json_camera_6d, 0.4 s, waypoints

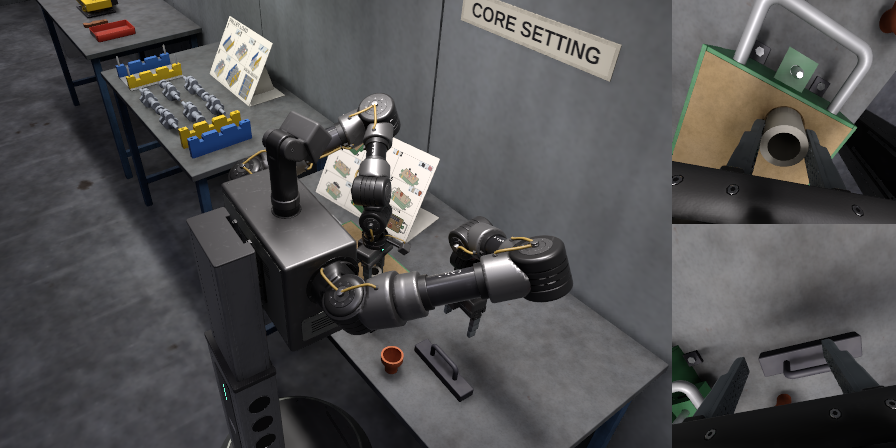R 317 247 1476, 1 77 64, 50 55 -67, 82. L 104 142 1596, 1 77 63, -64 49 -59, 43. Base. Camera 1269, -1 -77 -64
{"right": {"position": [0.317, 0.247, 1.476], "rotation": [0.867, -0.327, 0.376, 0.498, 0.550, -0.671], "gripper": 0.082}, "left": {"position": [0.104, 0.142, 1.596], "rotation": [0.767, 0.399, -0.503, -0.642, 0.494, -0.587], "gripper": 0.043}, "base": [0.000, 0.000, 0.000]}

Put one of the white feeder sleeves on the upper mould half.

{"right": {"position": [0.317, 0.247, 1.476], "rotation": [0.870, -0.323, 0.374, 0.494, 0.547, -0.676], "gripper": 0.082}, "left": {"position": [0.104, 0.149, 1.603], "rotation": [0.764, 0.406, -0.501, -0.645, 0.494, -0.583], "gripper": 0.030}, "base": [0.000, 0.000, 0.000]}
